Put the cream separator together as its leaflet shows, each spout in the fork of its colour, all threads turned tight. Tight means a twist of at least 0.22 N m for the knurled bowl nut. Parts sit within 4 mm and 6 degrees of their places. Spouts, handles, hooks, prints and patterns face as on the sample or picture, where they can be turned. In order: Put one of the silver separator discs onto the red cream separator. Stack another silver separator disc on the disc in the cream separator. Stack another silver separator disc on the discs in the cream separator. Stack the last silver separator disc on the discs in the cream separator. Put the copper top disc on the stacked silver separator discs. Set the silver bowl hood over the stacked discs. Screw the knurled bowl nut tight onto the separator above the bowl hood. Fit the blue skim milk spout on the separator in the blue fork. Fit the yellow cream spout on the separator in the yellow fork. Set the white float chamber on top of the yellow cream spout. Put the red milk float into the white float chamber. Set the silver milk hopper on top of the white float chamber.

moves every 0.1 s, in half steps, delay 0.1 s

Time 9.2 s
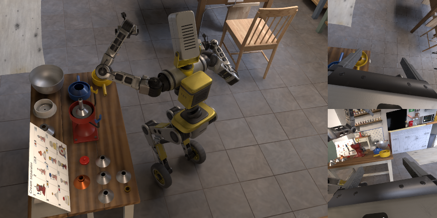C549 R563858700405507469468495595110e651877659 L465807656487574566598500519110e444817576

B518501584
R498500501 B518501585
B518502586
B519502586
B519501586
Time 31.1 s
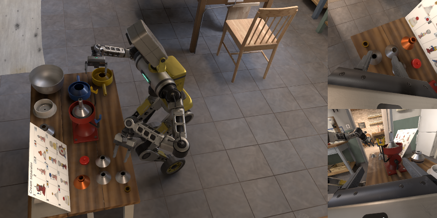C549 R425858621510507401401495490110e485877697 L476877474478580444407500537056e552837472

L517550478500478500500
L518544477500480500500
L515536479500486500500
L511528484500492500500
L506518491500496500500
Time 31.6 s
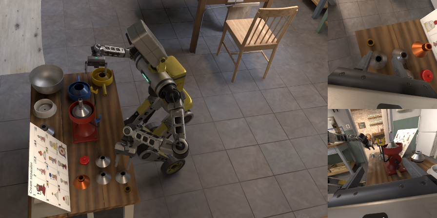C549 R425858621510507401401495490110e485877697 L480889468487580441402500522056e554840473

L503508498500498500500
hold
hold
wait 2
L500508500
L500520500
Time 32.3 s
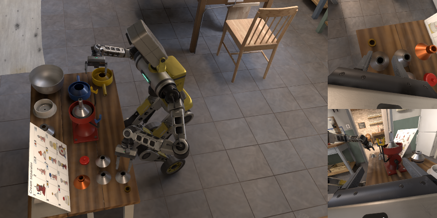C549 R425858621510507401401495490110e485877697 L480891468487580441402500521056e554841473

L500534500
L501542502
L501542502
L500534500
L500524500
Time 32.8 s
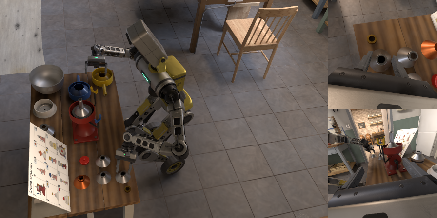C549 R425858621510507401401495490110e485877697 L480901468488580441402500520056e553844474

L500516500
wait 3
L500500500
hold
hold
L500500500499500498472
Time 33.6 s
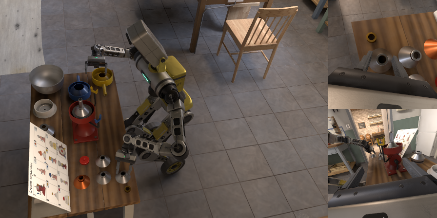C549 R425858621510507401401495490110e485877697 L480903468487580441402500521056e553845474

hold
L500500500500500500500
hold
hold
L500500500500500500492
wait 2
L500486500
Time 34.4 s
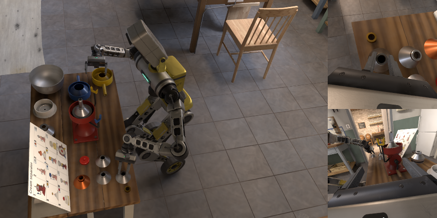C549 R425858621510507401401495490110e485877697 L480903468488580441402500521033e553845474

L497472499
L485454495500504500500
L470440490500510500500e491478494
L452426488500516500500e477474493
L439418489500518500500
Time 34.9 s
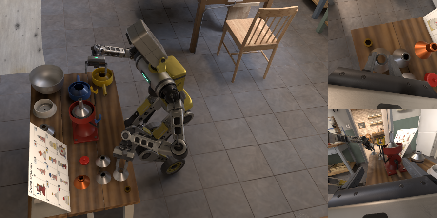C549 R425858621510507401401495490110e485877697 L474890466484580442404500527033e551840473

L430414494500520500500
L426416499498524501500
L423418506498526501500
L423418513500528500500
L422420523500530500500
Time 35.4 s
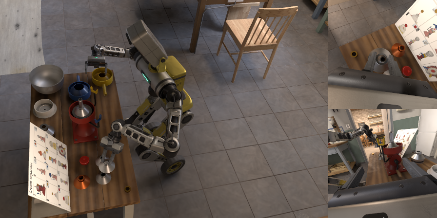C549 R425858621510507401401495490110e485877697 L454867467471580447412501548033e537835472

L422422530499532503500
L425426538499536503500
L426428547500536500500
L429432557500536500500e443466515
L432436564500538500500
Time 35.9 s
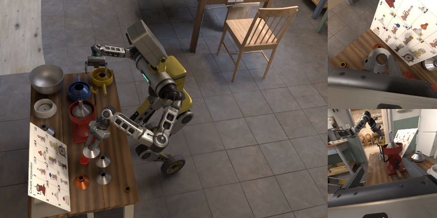C549 R425858621510507401401495490110e485877697 L434847479456580459433500574033e521828476

L437440573498538501500
L440444581498538501500
L447450588501536502500
L453456594501534502500
L459462599500532500500
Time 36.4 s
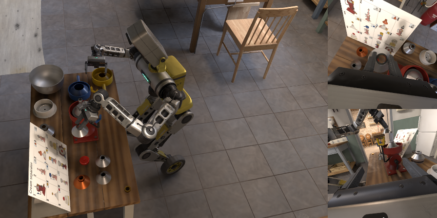C549 R425858620510507401401495490110e485877697 L419832501444580477462500592033e506821483

L465466602500530500500
L473472607500528500500
L479478608501526502500
L487486610501522502500
L494492606500520500500
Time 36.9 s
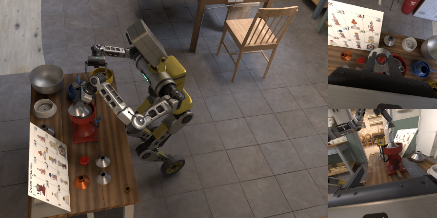C549 R425858621510507401401495490110e485877697 L412826527440580490485500599033e496816492

L499502593500518500500
L502510574500514500500
L505516549500508500500
L503516527500504500500
L501510509
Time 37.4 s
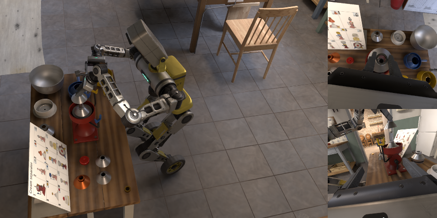C549 R425858621510507401401495490110e485877697 L412828548439579498497501600033e488815500

L501502502502502499500
hold
hold
hold
L500510500
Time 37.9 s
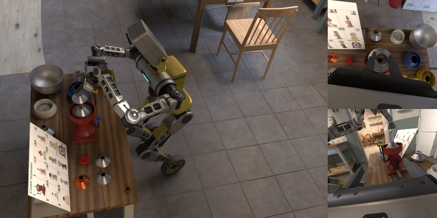C549 R425858621510507401401495490110e485877697 L412828548440580499498500600033e488816500

L500524500
L501536502499500498500
L501540502498500497500
L501538502
L501532502
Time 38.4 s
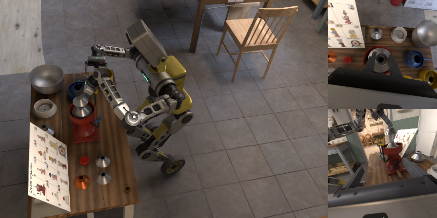C549 R425858621510507401401495490110e485877697 L413837549441581498498501600033e488820499

L500528500
L500528500
L500538500
L500546500
L500548500
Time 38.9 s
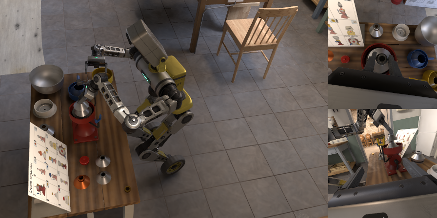C549 R425858621510507401401495490110e485877697 L413847549441581498498501600033e489826497

L500542500
L500532500
L500520500
L500510500
hold
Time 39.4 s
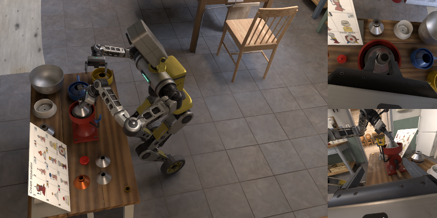C549 R425858621510507401401495490110e485877697 L413854549441581498498501600033e490830497

hold
hold
hold
L500502500500500500519
hold
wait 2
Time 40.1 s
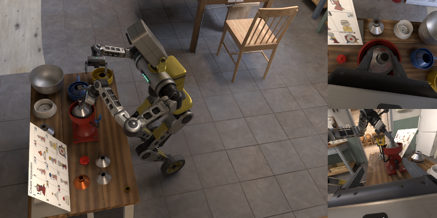C549 R425858621510507401401495490110e485877697 L413855549441581498498501600052e490830497

L504492500
L510482501
L519466500
L527450502
L533444496
L534448486500502500500
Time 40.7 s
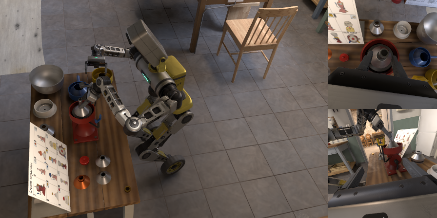C549 R425858621510507401401495490110e485877697 L417848549441580498498501600052e491826495

L535464461500506500504
L539484430500510500500
L540502411500514500500
L539516404500516500500
L536524404501518502500
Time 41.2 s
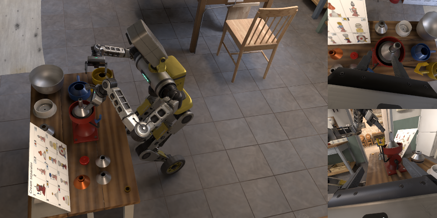C549 R425858621510507401401495490110e485877697 L428840532440580503507501600056e508827482

L536530404501520502500
L537536405501522502500
L534542408501524502500
L533546410501524502500
L534548412501526502500
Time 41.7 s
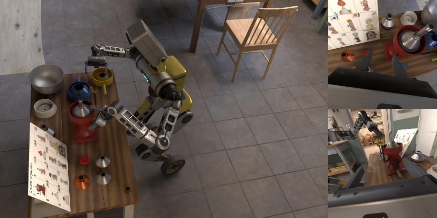C549 R425858621510507401401495490110e485877697 L436849509441579515524500597056e529834474

L535554414500526500500
L534560415498524501500
L532564420499522503500
L532568423501522502500
L529574430501520502500
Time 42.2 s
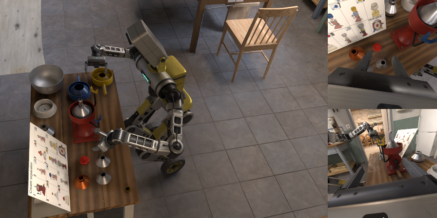C549 R425858621510507401401495490110e485877697 L446866484445578530547500588056e547841473

L528582435500518500500
L522582446500514500500
L516576462498510501500
L511560476498508501500
L505540490500506500500
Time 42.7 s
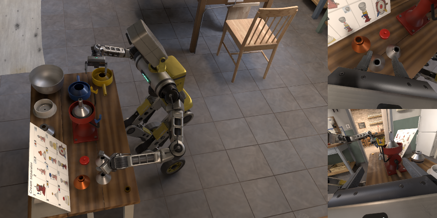C549 R425858621510507401401495490110e485877697 L452887469449577538559500581056e548846474

L501522497
hold
hold
L500500500
hold
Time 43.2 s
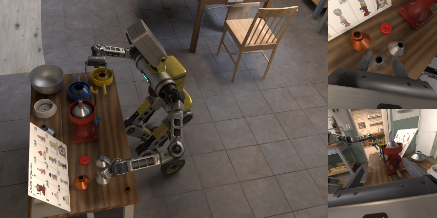C549 R425858621510507401401495490110e485877697 L453891468450577539560500580056e547848474

hold
L497508499
L496518498
L496534498
L497542499498502501500
L497540502
L498534501
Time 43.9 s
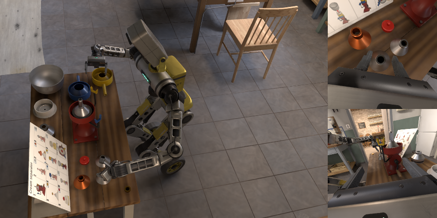C549 R425858621510507401401495490110e485877697 L452898468450577539561500579056e545851475

L500524500
L500516500
L500508500
hold
hold
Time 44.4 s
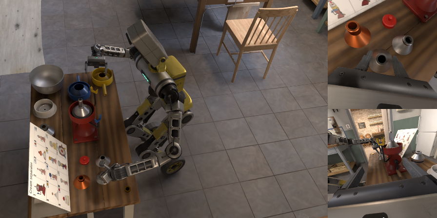C549 R425858621510507401401495490110e485877697 L452903468450577539561500579056e545852476

hold
hold
L500500500500500500471
hold
hold
hold
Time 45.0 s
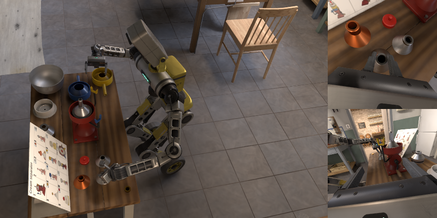C549 R425858621510507401401495490110e485877697 L452903468450577539561500579033e545852476

hold
L500500500500500500492
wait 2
L500486500
L500470500
L496446505
L492426514
L488408526e502464489
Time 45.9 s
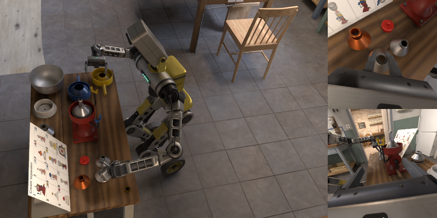C549 R425858621510507401401495490110e485877697 L451892469450577538561500579033e546849475

L485402536
L478404544
L474408549
L473412555
L472414560
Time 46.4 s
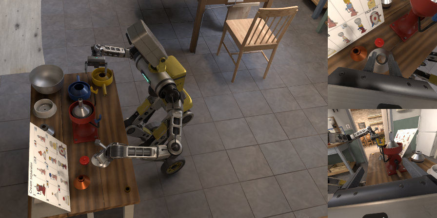C549 R425858621510507401401495490110e485877697 L445867482450577538561500579033e542841473

L468420565
L466424566
L465428572
L464430575
L462434578
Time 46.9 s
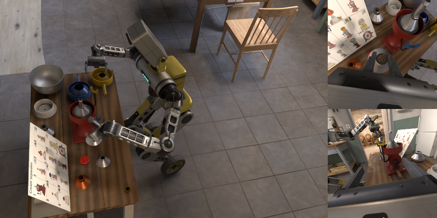C549 R425858621510507401401495490110e485877697 L436846501450577538561500579033e529835474

L460438580
L460444582
L459448585
L457454586
L457460589
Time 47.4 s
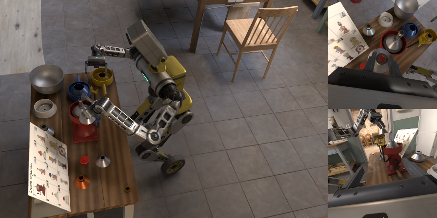C549 R425858621510507401401495490110e485877697 L425831524450578538561500579033e510826480

L456466592
L456474592
L460488582
L467502568
L478510544
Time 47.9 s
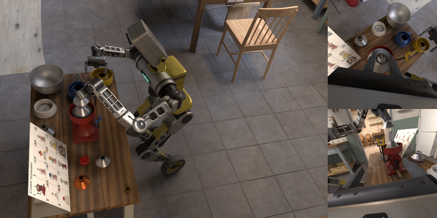C549 R425858621510507401401495490110e485877697 L415826546450578538561500579033e495820492

L491514523
L497512507
hold
hold
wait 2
L500512500
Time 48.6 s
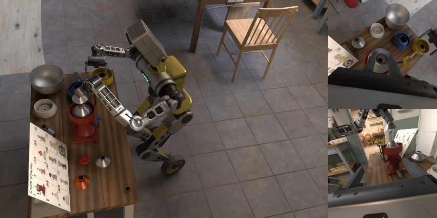C549 R425858621510507401401495490110e485877697 L413828549450577538561500579033e493821493

L498526501
L498540501
L500544500499500498500
L500538500
L501532502
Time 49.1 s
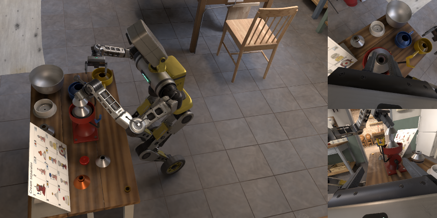C549 R425858621510507401401495490110e485877697 L413836549450578538561500579033e494825492

L500534500
L500540500
L500544500
L500546500
L500536500
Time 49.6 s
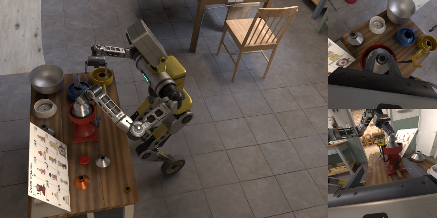C549 R425858621510507401401495490110e485877697 L413847550450578538561500579033e496832491

L500524500
hold
L500504500
hold
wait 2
L500500500500500500519
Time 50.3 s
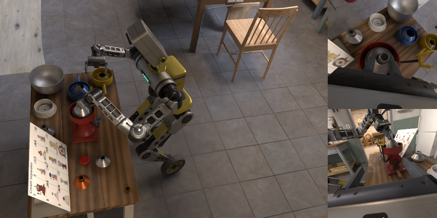C549 R425858621510507401401495490110e485877697 L413852550450578538561500579033e496834490

hold
hold
hold
L503494498
L507484496
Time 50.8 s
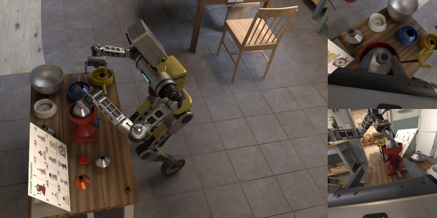C549 R425858621510507401401495490110e485877697 L413852549450578538561500579052e497834490

L512468490e511476488
L521454484e513472487
L528444477500498500500e520472483
L533444470500494500500e525474480
L537456450500488500504
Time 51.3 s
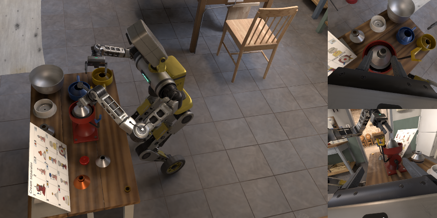C549 R425858621510507401401495490110e485877697 L419839544449578537559500581052e501827486

L545470429500482500500
L551490413500478500500
L554508409499474498500
L549524410499470498500
L546538412500468500500
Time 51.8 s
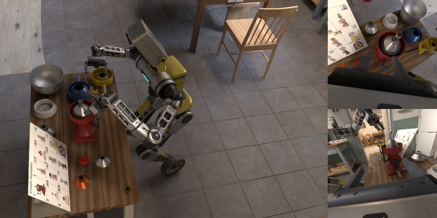C549 R425858621510507401401495490110e485877697 L433838522442578524540501592056e520827476

L543552418500466500500
L538560426499464498500
L535570435501464497500
L530580443502464499500
L526590451500464500500
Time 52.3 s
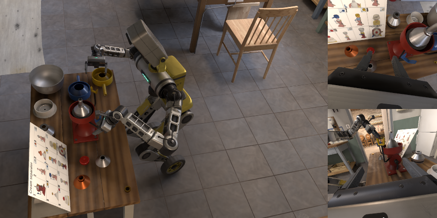C549 R425858621510507401401495490110e485877697 L443855502438578505507500600056e540834472

L522596460500468500500
L517598468499472498500
L513598475499474498500
L508590483500478500500e508524505
L505578490500484500500
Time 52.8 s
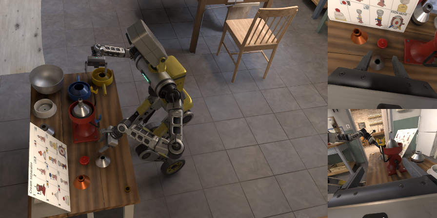C549 R425858621510507401401495490110e485877697 L447881494439578488481500598056e547842473

L503556493500490500500
L502536499500494500500
L500520500500496500500
hold
hold
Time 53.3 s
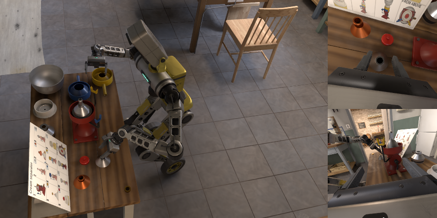C549 R425858621510507401401495490110e485877697 L447891493440578485475500597056e547845474

hold
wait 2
L500508500
L502520499
L502534499
L500542500
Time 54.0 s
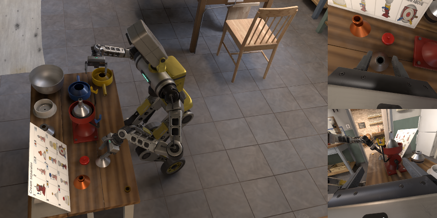C549 R425858621510507401401495490110e485877697 L447894493440578485475500597056e547846474

L500540500
L500534500
L502526499
L501516502
hold
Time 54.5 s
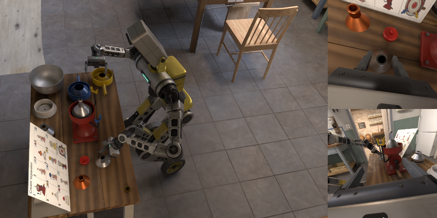C549 R425858621510507401401495490110e485877697 L447903493440578485476500597056e547850475

L500502500
hold
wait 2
L500500500500500500471
hold
hold
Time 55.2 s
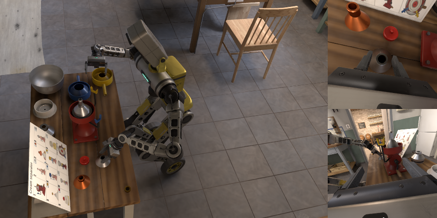C549 R425858621510507401401495490110e485877697 L447903493440578485476500597033e547850475

hold
hold
L500500500502500499492
hold
hold
L500488500
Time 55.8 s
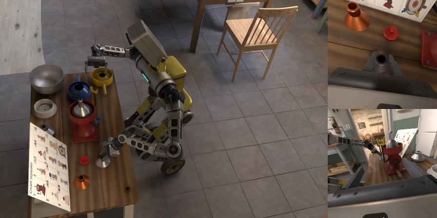C549 R425858621510507401401495490110e485877697 L447903493440579485476500597033e547850475

L500470500
L498444501498504501500
L498420504498506501500e499464491
L495402508500508500500
L493394511499510498500
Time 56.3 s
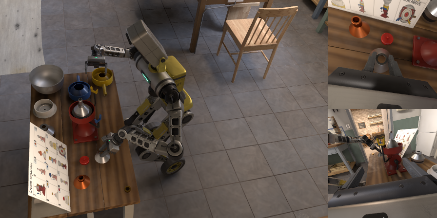C549 R425858621510507401401495490110e485877697 L447886494439578487479500598033e547843473

L491394515499510498500
L487394520500512500500
L484394527500512500500
L480396532500514500500
L477400538500516500500e451460500
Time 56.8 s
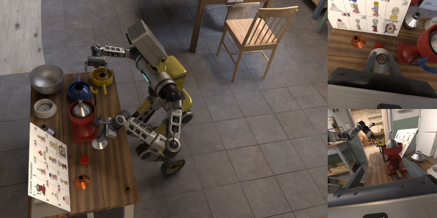C549 R425858621510507401401495490110e485877697 L443857500439579494491501600033e538835472

L473404543500516500500
L467410552500516500500
L462416560500516500500
L456424568501516502500
L453434575501514502500
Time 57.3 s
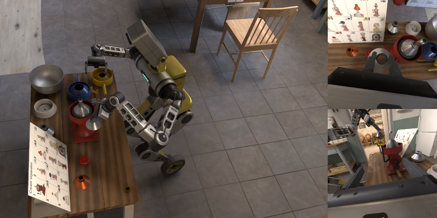C549 R425858621510507401401495490110e485877697 L434833515439579503506500600033e519824476

L447448581500512500500
L444462587500512500500
L441478590500512500500
L442490589501510502500
L450504579501508502500
